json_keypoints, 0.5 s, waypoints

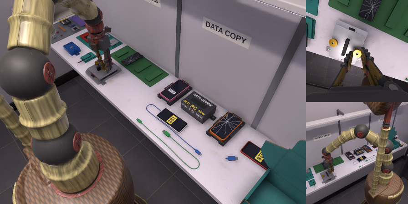R 445 393 970, -1 0 -100, 36 -93 0, 27. Camera 9 -447 1723, 43 49 -75, 71 -70 -5
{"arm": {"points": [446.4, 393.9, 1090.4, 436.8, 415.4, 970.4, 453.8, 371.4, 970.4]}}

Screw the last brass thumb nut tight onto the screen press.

{"arm": {"points": [448.3, 394.3, 1079.4, 439.8, 413.1, 959.4, 454.8, 374.4, 959.5]}}
